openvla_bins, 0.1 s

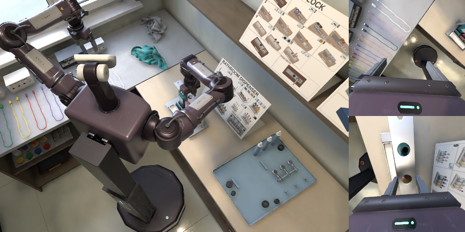R 95 -117 1490, 7 52 85, 85 -48 23, 47. L -468 -374 1335, 6 52 85, 89 35 -28, 110. Base. Camera 2190, -6 -51 -86

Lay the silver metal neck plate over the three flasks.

128 130 130 128 128 128 87 128 128 128 128 128 128 255 128 128 128
